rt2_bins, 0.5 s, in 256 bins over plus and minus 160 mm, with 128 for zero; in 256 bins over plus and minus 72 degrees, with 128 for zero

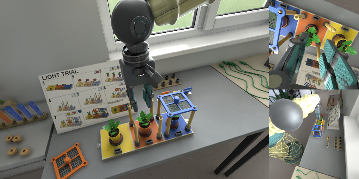R 718 30 215, -1 -1 -100, 38 92 -2, 33. Base. Camera 491 210 517, 61 -44 -66, -64 -77 -8

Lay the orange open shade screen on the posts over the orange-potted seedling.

0 161 214 97 128 128 131 181 128 128 128
